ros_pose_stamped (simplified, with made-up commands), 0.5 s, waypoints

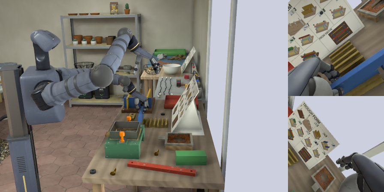R 571 -148 394, 0 0 -100, 100 0 0, 96, tips 15 -12 123, 21 106 124, 4 106 125, -13 107 122, -28 104 102. L 605 133 74, 0 0 -100, -94 33 0, 9, tips 15 -34 125, 24 -58 125, 7 -58 125, -10 -40 66, -21 -39 59. Base. Camera 237 -1576 704, 21 93 -29, 97 -23 -2
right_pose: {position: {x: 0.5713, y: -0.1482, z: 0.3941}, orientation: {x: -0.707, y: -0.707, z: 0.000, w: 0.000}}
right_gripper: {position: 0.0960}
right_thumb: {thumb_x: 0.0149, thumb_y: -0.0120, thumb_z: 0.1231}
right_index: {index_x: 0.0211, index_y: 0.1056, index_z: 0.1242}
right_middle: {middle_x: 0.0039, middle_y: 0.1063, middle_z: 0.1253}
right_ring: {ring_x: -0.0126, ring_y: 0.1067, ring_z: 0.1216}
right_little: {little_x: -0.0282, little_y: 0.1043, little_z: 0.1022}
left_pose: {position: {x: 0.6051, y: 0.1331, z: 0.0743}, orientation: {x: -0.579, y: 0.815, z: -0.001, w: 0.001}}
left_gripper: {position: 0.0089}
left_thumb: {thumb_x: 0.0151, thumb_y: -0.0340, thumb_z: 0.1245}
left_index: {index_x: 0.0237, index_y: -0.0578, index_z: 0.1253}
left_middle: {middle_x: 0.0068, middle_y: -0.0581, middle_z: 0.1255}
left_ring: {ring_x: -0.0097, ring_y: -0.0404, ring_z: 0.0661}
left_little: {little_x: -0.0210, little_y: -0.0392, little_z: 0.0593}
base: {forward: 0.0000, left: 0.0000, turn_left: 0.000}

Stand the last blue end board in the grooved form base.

right_pose: {position: {x: 0.5713, y: -0.1481, z: 0.3942}, orientation: {x: -0.707, y: -0.707, z: 0.000, w: 0.000}}
left_pose: {position: {x: 0.6051, y: 0.1332, z: 0.0951}, orientation: {x: -0.579, y: 0.815, z: -0.001, w: 0.001}}
left_gripper: {position: 0.0000}
left_thumb: {thumb_x: 0.0171, thumb_y: -0.0567, thumb_z: 0.1165}
left_index: {index_x: 0.0217, index_y: -0.0470, index_z: 0.1218}
left_middle: {middle_x: 0.0057, middle_y: -0.0500, middle_z: 0.1215}
left_ring: {ring_x: -0.0097, ring_y: -0.0404, ring_z: 0.0610}
left_little: {little_x: -0.0202, little_y: -0.0392, little_z: 0.0550}
